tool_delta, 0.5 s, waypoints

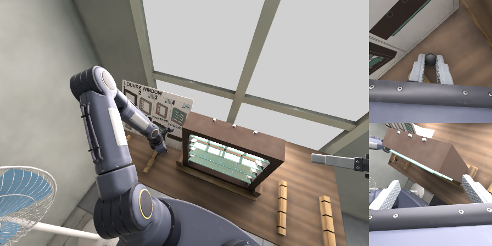R 357 371 179, -50 69 53, 86 48 19, 110. L -110 801 447, 22 97 9, 38 0 -93, 19. Base. Camera 818, 0 78 62, 100 0 0

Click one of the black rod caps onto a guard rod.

R500500500 L579518319495496504481 B500500500
